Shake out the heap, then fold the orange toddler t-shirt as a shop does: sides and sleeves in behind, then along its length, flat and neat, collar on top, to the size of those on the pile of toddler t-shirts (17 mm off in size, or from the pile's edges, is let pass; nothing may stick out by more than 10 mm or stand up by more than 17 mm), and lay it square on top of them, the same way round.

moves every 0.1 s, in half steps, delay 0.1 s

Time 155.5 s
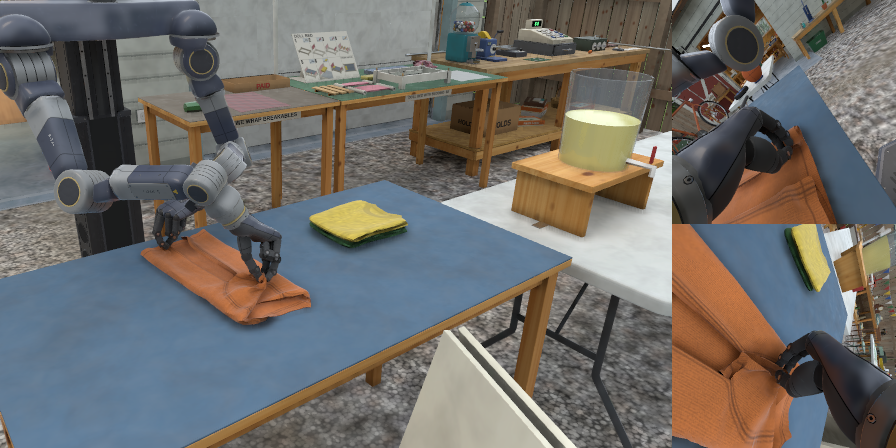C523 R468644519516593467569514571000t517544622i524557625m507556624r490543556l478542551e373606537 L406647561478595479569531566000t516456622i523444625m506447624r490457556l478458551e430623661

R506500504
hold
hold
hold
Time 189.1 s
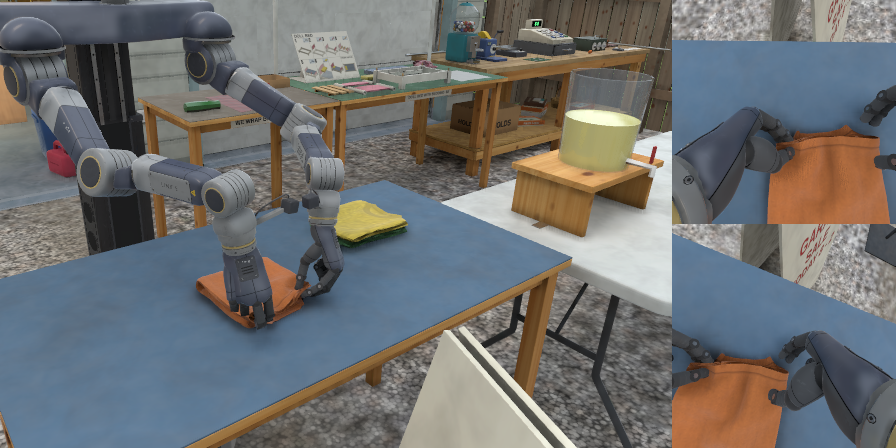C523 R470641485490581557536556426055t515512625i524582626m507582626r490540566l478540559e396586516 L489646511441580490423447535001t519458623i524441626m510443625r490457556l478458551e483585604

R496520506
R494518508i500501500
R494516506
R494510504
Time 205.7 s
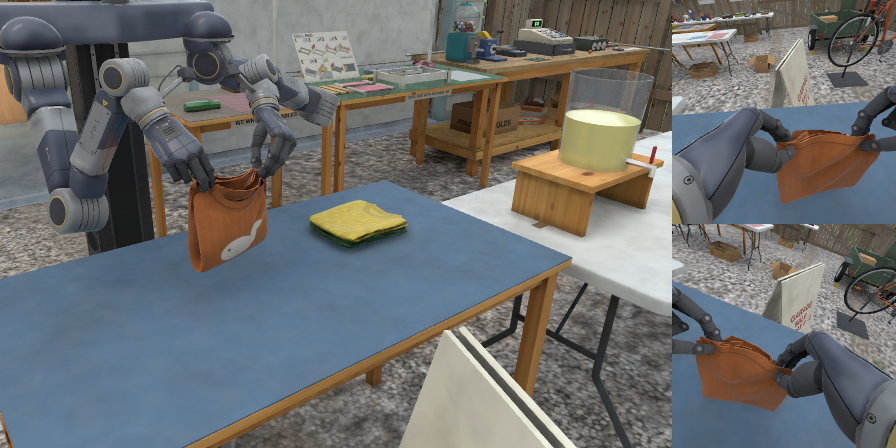C523 R441591512527593525562503422000t516540623i524556625m506556625r490543555l478542550e374611522 L466591534470585456419502559001t520458623i524441626m510443625r490457556l478458551e492580637

hold
hold
hold
hold
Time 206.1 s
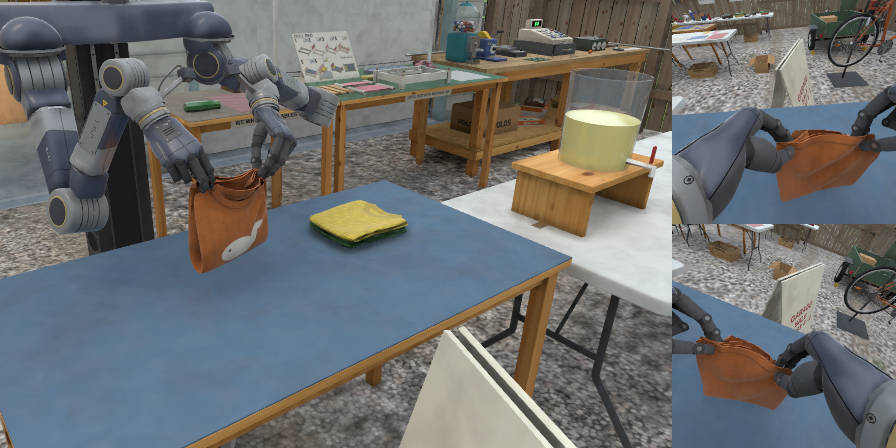C523 R441591512527593525562503422000t516540623i524556625m506556625r490543555l478542550e374611522 L466591534470585456419502559001t520458623i524441626m510443625r490457556l478458551e492580637

R496498502500502498500 L498498498500504500500
R494498502500504498500 L498498496500506500500
R492498504500508500500 L500498494498510498500
R490500506498510500500 L500498492498514498500
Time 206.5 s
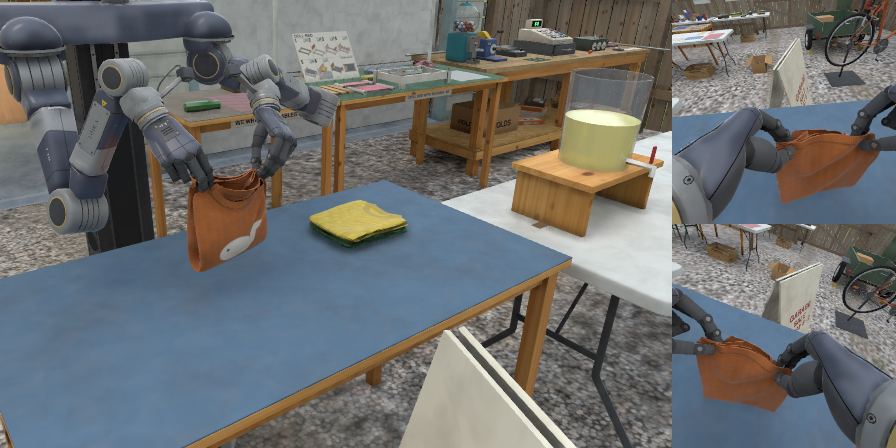C523 R440591513528593523559502419000t516540623i524556625m506556625r490543555l478542550e374611523 L466591533468585458423502564001t520458623i524441626m510443625r490457556l478458551e492580637

R488498506498512500500 L500500490500516500500
R488498506500512500500 L500498488498516500500
R490500504500512500500 L500498488498516500500
R492500504498512500500 L502498488498516498500e502492500
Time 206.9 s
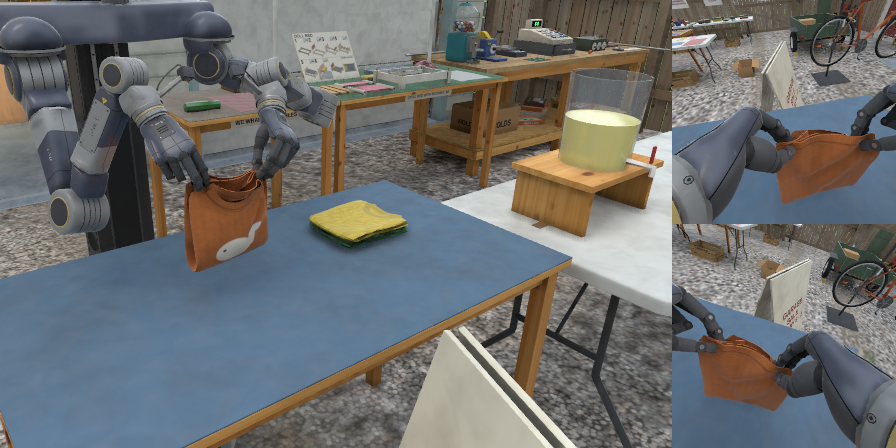C523 R439591513530593521552502415000t516540623i524556625m506556625r490543555l478542550e374612524 L466591531463584461430502572001t520458623i524441626m510443625r490457556l478458551e491580638

R492498504498512500500e496498494 L500498488498516498500
R492498504500512500500e492496486 L500498488500516500500
R494496502500512498500e485488468 L500498488500516500500
R496498502498510498500e475478451 L500498486498516500500
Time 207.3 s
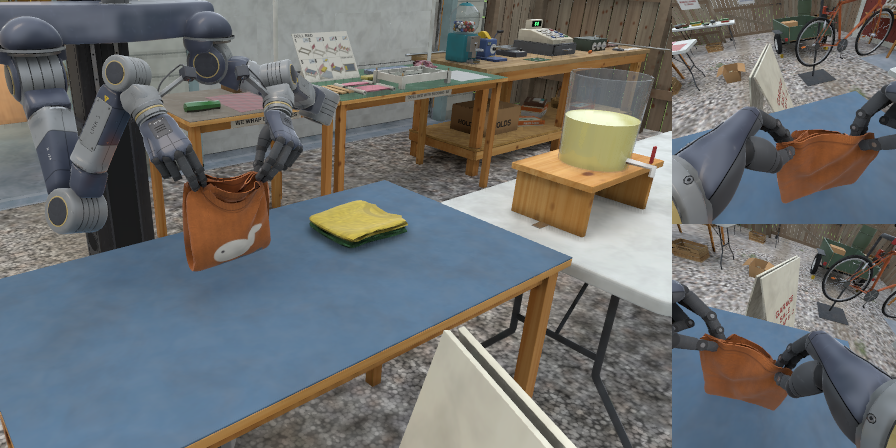C523 R438590514533593516543501410000t516540623i524556625m506556625r490543555l478542550e372610520 L467591527459585466441503581001t520458623i524441626m510443625r490457556l478458551e492579637

R494498502498510500500e473470445 L500500486498516500500
R494500502500512500500e475466449 L502500486498516498500
R494500504500512500500e479464453 L502498486498516498500
R494498504500510500500e483462456 L502498484500516500500
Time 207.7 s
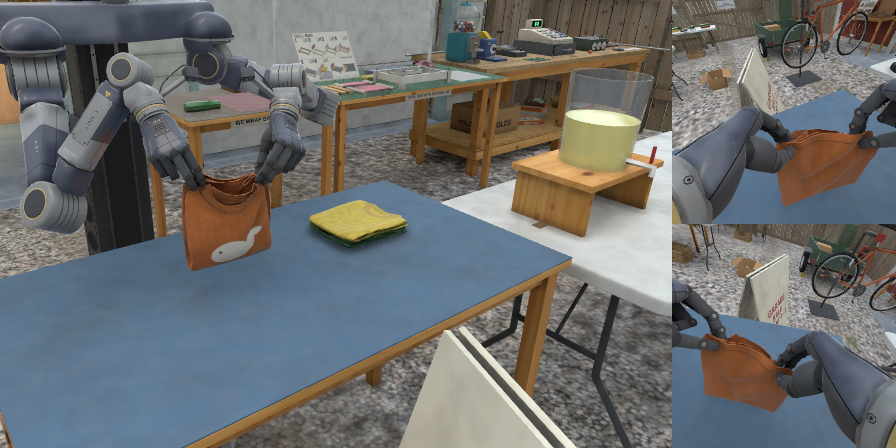C523 R437591514534593513536500407000t516540623i524556625m506556625r490543555l478542550e367604509 L468591525456585470450505587001t520458623i524441626m510443625r490457556l478458551e492579635

R496498502500510500500e485460458 L502498484500516500500
R496498502500510500500e487458462 L502498484498516500500
R498498502500512500500e491458466 L500498484498516500500
R498498502498512500500e495456468 L500498484498514500500
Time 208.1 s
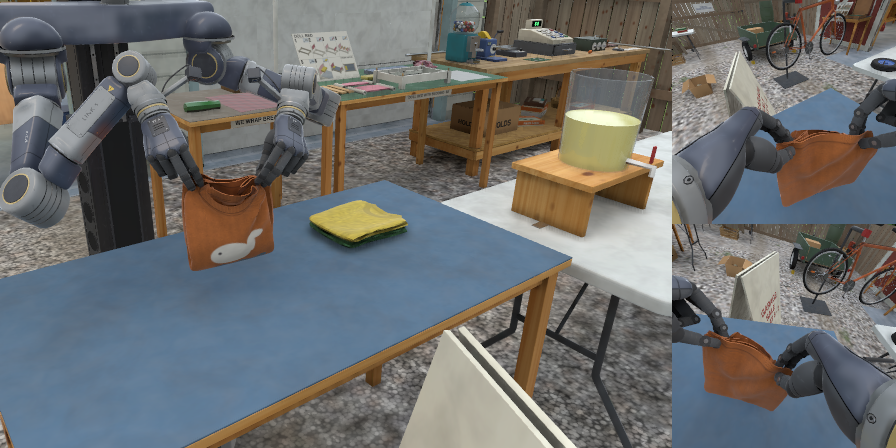C523 R437591514535593509527499404000t516540623i524556625m506556625r490543555l478542550e364594501 L468591520452584476463505593001t520458623i524441626m510444625r490457556l478458551e493578631

R498498502498512502500e497456468 L502498484498514500500
R498500502500512502500e499452472 L502498482498516500500
R500500502500512500500e501452476 L502498482500516500500
R500498500500512500500e503454478 L502500482500516498500
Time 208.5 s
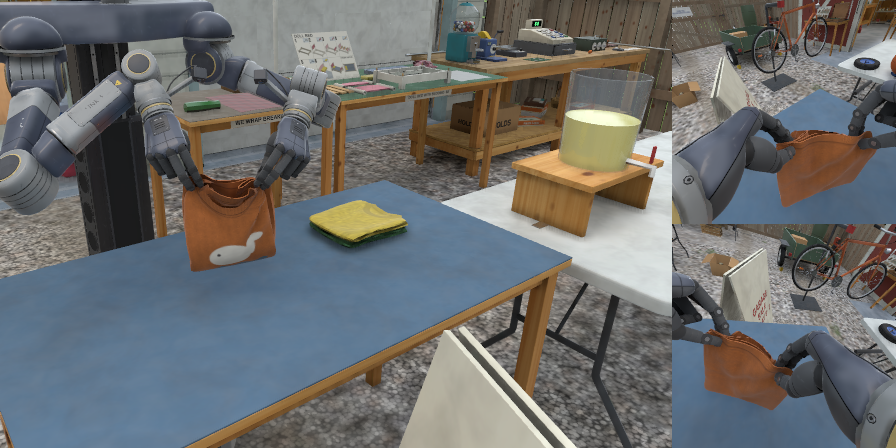C523 R437591514535593505518499402000t516540623i524556625m506556625r490543555l478542550e364584494 L469591517449584481473506596001t520458623i524441626m510444625r490457556l478458551e492578626

R500498500500512500500e504454482 L502500482498516498500
R500498502498512500500e506456484 L503498480498516500500
R502498502498512500500e510456488 L503498480498516500500
R502498500500512502500e512458490 L500498482498516500500
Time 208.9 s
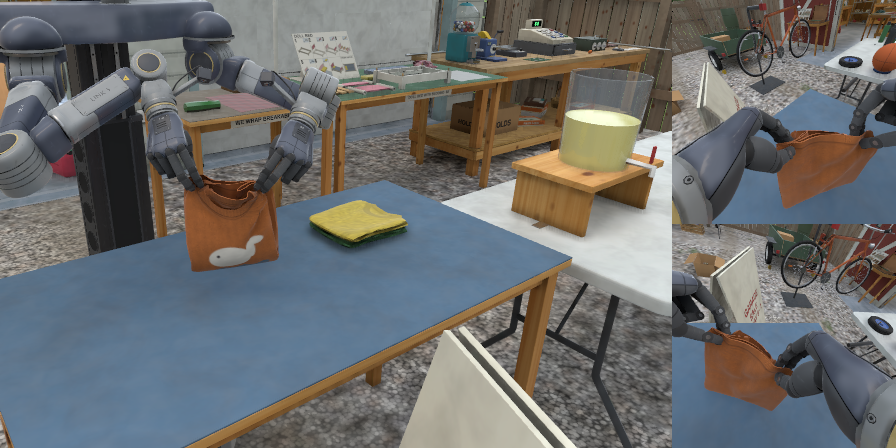C523 R438591514535594501508498400000t516540623i524556625m506556625r490543555l478542550e366574491 L470591512448584487487507599001t520458623i524441626m510444625r490457556l478458551e492577619

R502498500500512502500e510460490 L500498482500516500500
R502500502500512500500e512458494 L501498480500516500500
R504498502500512500500e514460496 L501498480500516500500
R504498500500512500500e516464500 L500500482500516500500
